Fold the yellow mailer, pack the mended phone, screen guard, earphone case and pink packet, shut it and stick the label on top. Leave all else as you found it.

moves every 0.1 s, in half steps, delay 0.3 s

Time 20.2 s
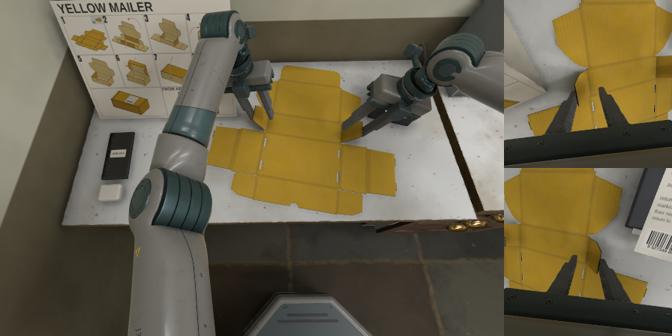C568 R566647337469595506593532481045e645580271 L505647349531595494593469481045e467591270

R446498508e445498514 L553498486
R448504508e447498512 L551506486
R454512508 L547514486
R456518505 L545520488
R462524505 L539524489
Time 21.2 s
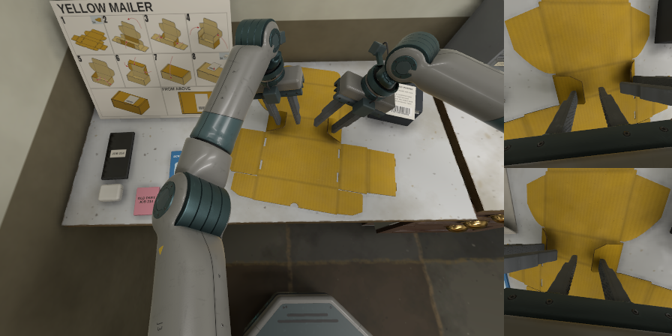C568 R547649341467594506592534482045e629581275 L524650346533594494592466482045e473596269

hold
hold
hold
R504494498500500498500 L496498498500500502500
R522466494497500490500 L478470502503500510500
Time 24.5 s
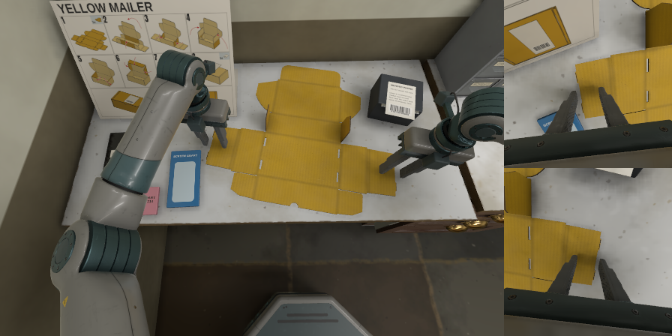C568 R591655309492600502598509481045e667578261 L471656332509600499598491480045e437601253

R502512498 L504510498498500500500
R502526498 L506522496498498500500
R496526500 L511522493
R488516501 L515512493
R484498501 L517496493
R482488501 L520488494
R486480501 L516480495
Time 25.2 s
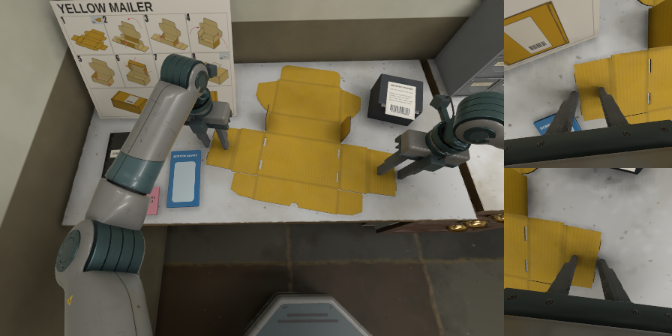C568 R590659309492600502598509481045e667580261 L472658332508600498598491481045e438602253

R486472501 L516472497
R484464501 L520466494
R478458502 L524460494
R470452502 L532456494
R462450505 L540454493
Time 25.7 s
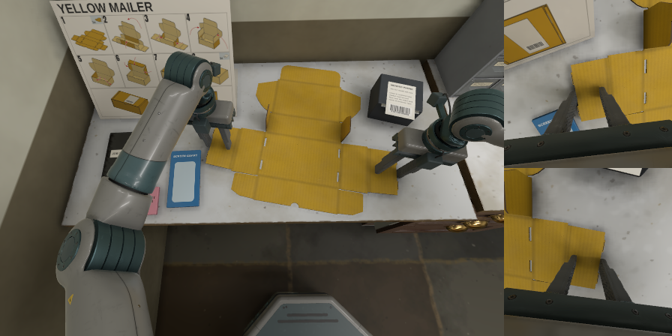C568 R589656309493600501598507480048e665579262 L473656332507600498598493481048e438601254

R454454506 L547456490
R448460506 L553462490e513480517
R444468508503498512500 L559470489497502490500e507476513
R448474506503498516500 L553476490497502486500e503480510
R486478499501500510500e508490497 L516478497497502490500
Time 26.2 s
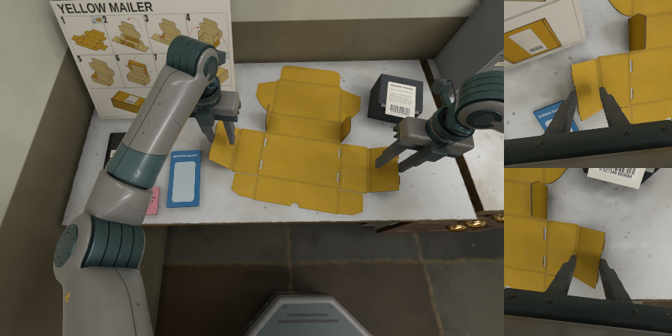C568 R586648310494600501598506480048e662575264 L477648331506600499598494482048e439598255

R523478486500500502500 L478478500500502498500
R535482457500500496500 L454484474e454478479
R522486424 L455486437502500502500e428484457
R486496399 L476496400e419498442
R457510391 L501508382e423498440
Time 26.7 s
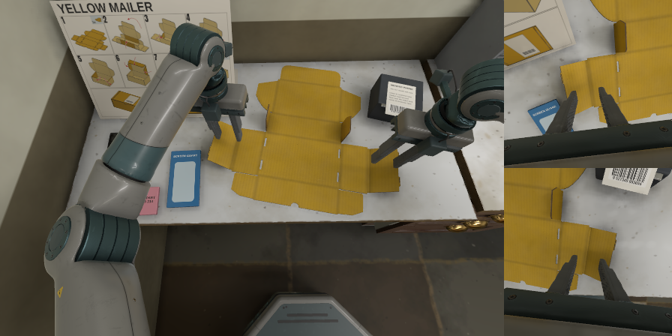C568 R581642310491600502598510481045e660572266 L481642330509600497598491481045e439594257

R430526405 L529526383e444508450
R418544424 L550544396e467520462
R422568452 L558570421
R436584473 L554586450
R459570487 L538570473
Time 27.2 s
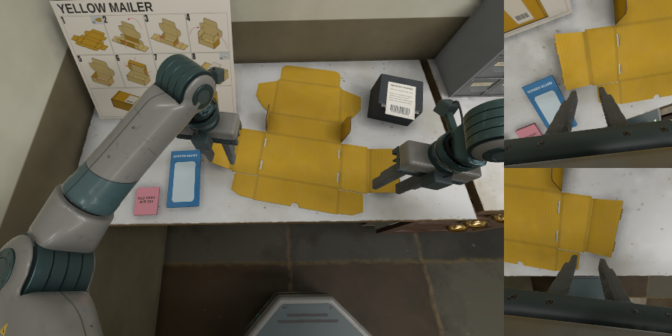C568 R576643292492600503598508481045e663572264 L479643312508600499598492481045e424592247

hold
hold
R498504498 L506502496
hold
hold
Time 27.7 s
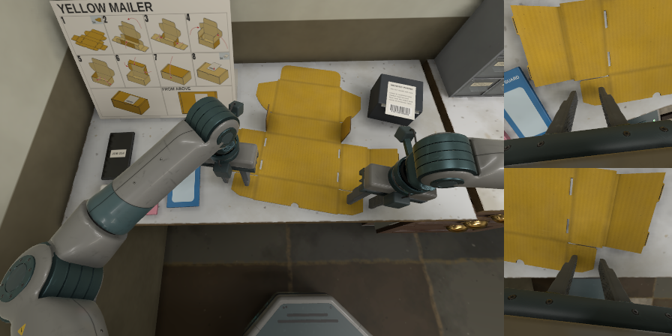C568 R566655288492600502598508481045e654581267 L487655304508600498598492481045e424599243

hold
hold
R502498498
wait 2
R502510500 L504510496
R502522500498500502500 L506520496
R496522500 L511522493
R488512503 L517512493
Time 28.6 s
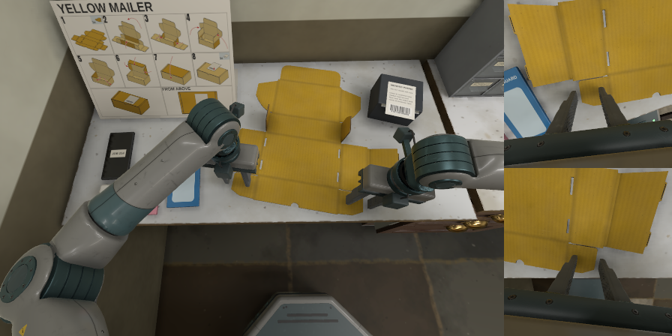C568 R566656288492600502598508481045e653582267 L487656303508600498598491481045e424600243

R484498501 L519498492
R482488501 L520490494
R486482501 L514482497
R486474501 L514474497
R484468501 L518468495
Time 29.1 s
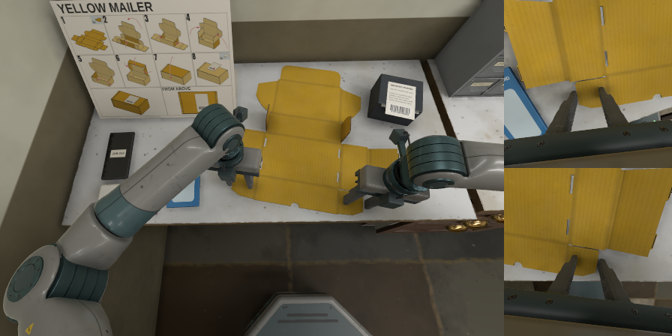C568 R565659288491600501598509481045e652584267 L489658303508600498598492481045e425601243

R482462501 L522464494
R476458502 L530460494
R474460502 L530462494
R494484498503498510500 L510484497497502490500
R518512495503498516500 L484514501497500484500
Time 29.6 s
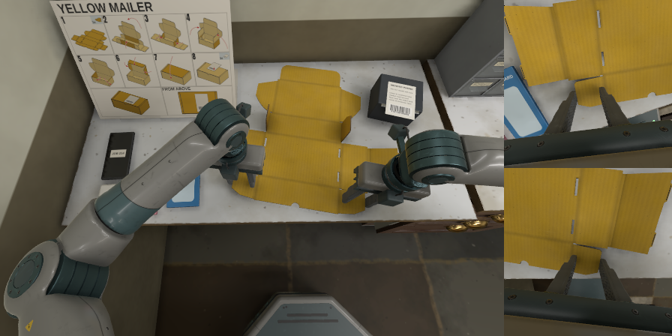C568 R563654289493600501598507481048e650581269 L490654302507600499598493482048e426600245

R533538491506500520500e575532460 L468538504496500480500
R537546491506500520500e571534458 L466546505496500480500
R523538492503500516500 L478536502499500486500
R506524496 L496524498
R488512499 L512512497500500496500
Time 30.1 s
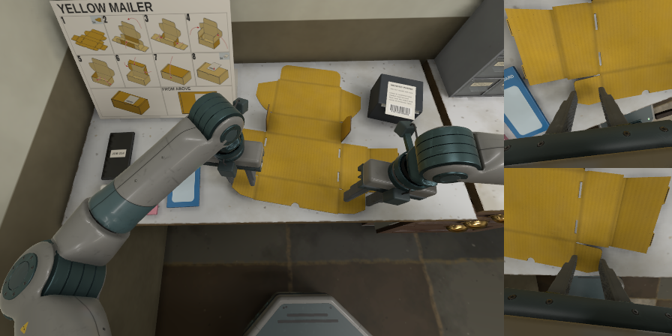C568 R564653289487599502597513482045e654581267 L490653303512599497597488481045e424600244

R480500504 L522502494500500496500
R478482504502500506500 L524482494499500492500
R480464504503500512500 L524464494499500488500
R478448504503500518500 L524448494497500484500
R472442504504500520500 L531442492497500482500
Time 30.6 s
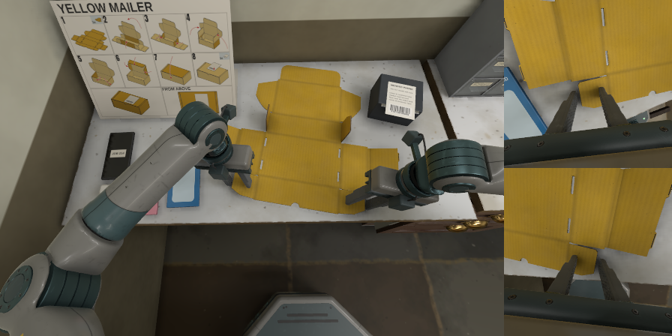C568 R565658288481598503596519482046e659585263 L488658303518598496597481482046e422602240

R462448505504500520500 L541448491496500480500
R456454507503500518500 L545456490497500482500
R450464508503500514500 L551464490497500486500
R448472508 L555472488
R446482508 L557482488
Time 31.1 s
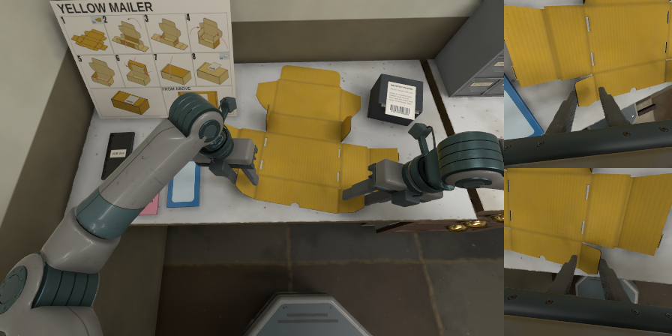C568 R560650289472596505594529482046e661584263 L494649302528596495594472482046e422601241

R446490508 L555490488
R448498508e450500522 L553498488
R450506508e451502520 L551506488
R454514508 L547512488
R456520505 L545520488
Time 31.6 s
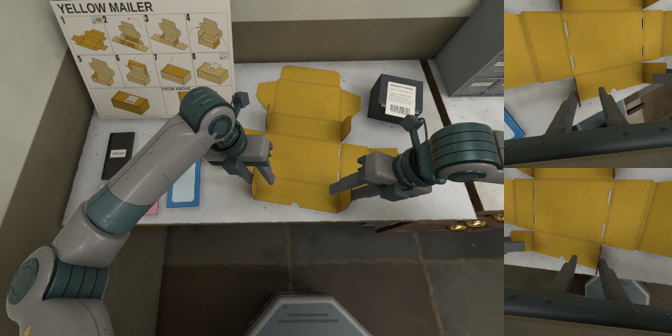C568 R550645291466594506592534482045e655583266 L504645300533594493593466483045e426601244

R460524505 L541526491
R466530503 L535530491
R478536502 L526538494
R488542501 L514544495
R496534500 L506536496
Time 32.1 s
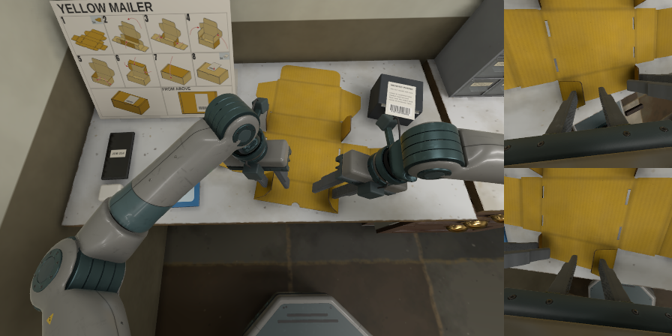C568 R542647293466594506592534482045e646585269 L512647298533594493592466483045e431604246

R500522498
hold
R502502498
L500502498
R504494498500500498500 L496496498500500502500
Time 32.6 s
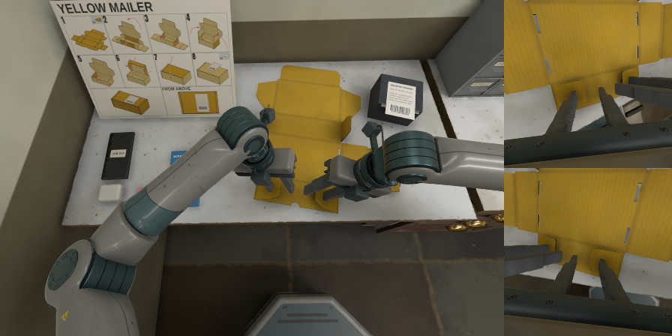C568 R538654294466594506592534482045e643589269 L516654298533594493592466483045e433608245

R522466494497500490500 L476464502503500512500e495468516
R541434491496500478500 L452430508506500524500
R565414489494500468500 L435410513513500533500
R578414492493500462497 L427414514519498537497
R576432522493500464497e483416519 L439438511530496530500
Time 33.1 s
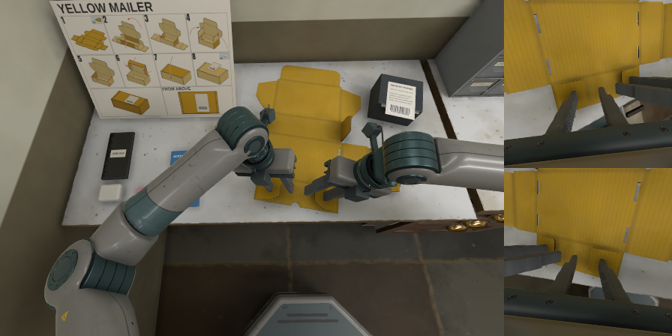C568 R538654294466594506592534482045e643588269 L516654298533594493593466482045e432607246

R569452559494500470500 L455460510542496519500
R555474592496500478500 L472478506549496510500
R543486611497500486497 L482488505550498504497
R535496620499500490500 L490494505552498500500
R534498624499500492500 L494498504552498498500
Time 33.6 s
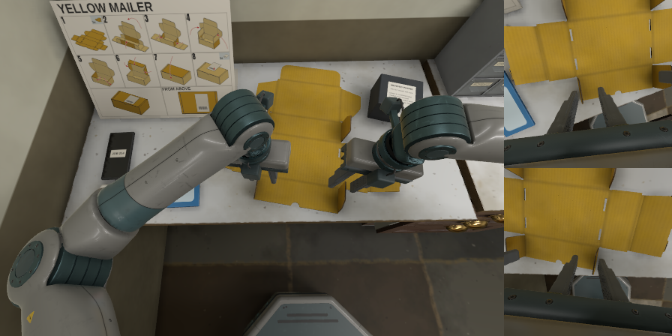C568 R550641294486599503597514481042e642573273 L504640300514599506597488481042e427596248

R532500624499500492500 L496500502554498496500
R534500624502500494497 L498500502554498494497
R532500624502500494500e429486514 L496498502554498494500
R531500618502500494500 L498498502550500494500
R523500586 L500496500538500497500
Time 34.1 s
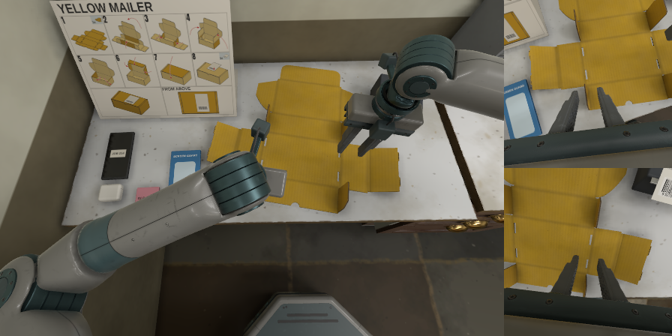C568 R559639319496600499598504481039e635569275 L500639302511590543598497481039e419599238

R516500549
hold
R504498506
hold
hold
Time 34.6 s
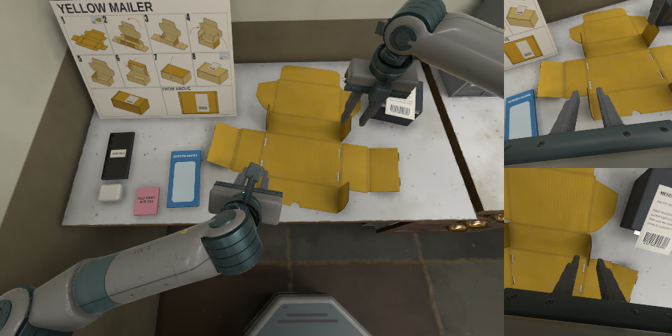C568 R564639339499600498598500481036e622567277 L499639303513573567598500481036e413606227

hold
hold
R502518500502500500496 L502518500508500497496
R500540500502500500493 L504538500516500497493
R500558500 L504554498524498496500
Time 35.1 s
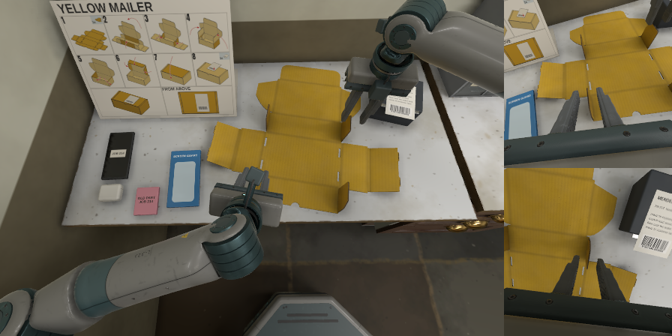C568 R564639340499600499598500481036e622567277 L499639303513572568598500481036e413606227

R498566500502500500497 L504558498526498496497
R500568500 L504560498528498494500e499550442
R500564500 L506558498526500494500e500546444
R500546500 L506542496520500496500e501532460
Le500520476
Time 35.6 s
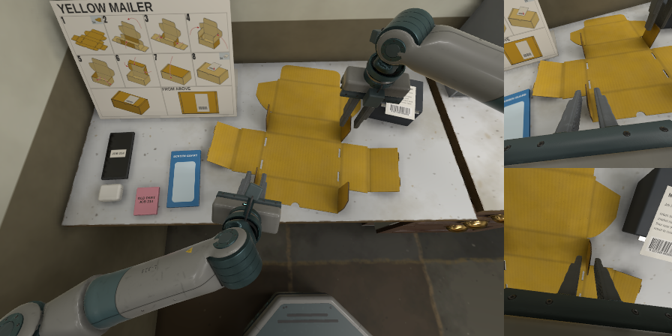C568 R564647340500600500598500481026e621572277 L500646303514565575598500482026e413612220

hold
R502502498
hold
R502498498500500500474 L502498498500500500474
hold
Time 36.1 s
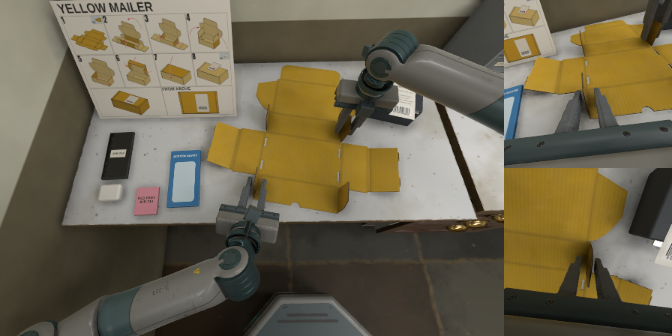C568 R563655341500600500598500481026e619576277 L500654303515555582598500482026e413618213

hold
hold
hold
hold
hold
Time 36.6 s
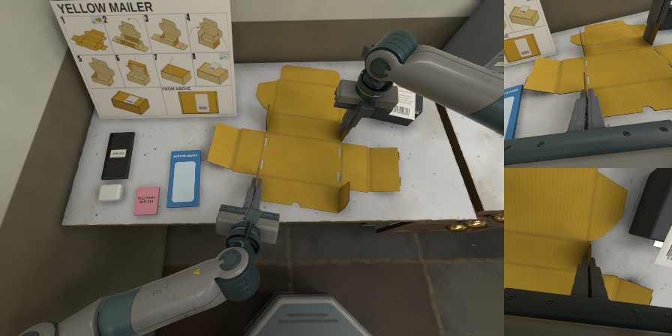C568 R563655341500600500598500482002e619577277 L500654303515555582598500482002e413619212

R502498498500500500500
R502496496
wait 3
R502496496508500499500 L502496502486500503500
R502494496516498499500 L504494504470500506500
R502492496522498496500 L508492505458498507500
R504492498524496496500 L512490503452496508500
R504490498524494496500 L514492501450494508500
R504490498524492498500 L518492501448492508500
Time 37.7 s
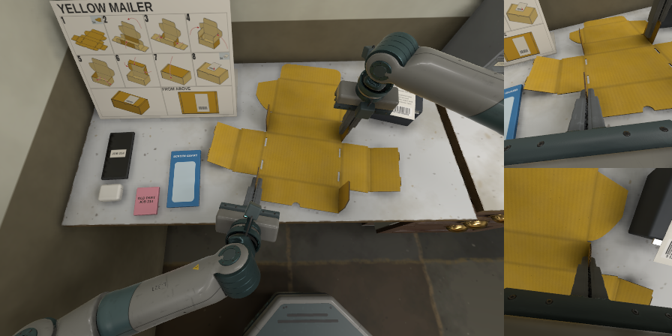C568 R563655340501600504598500482002e621576276 L500654303515560579598500482002e413617215

R506490498524490498500 L520492498448490508500
R504490498524490498500e538492493 L522492498448490508500
R504490500526488498500e534492495 L524494496448488508500e567472587
R504490500526488498500e534496493 L524494496448488506500
R504492500526486500500e534498493 L526496496448488506500
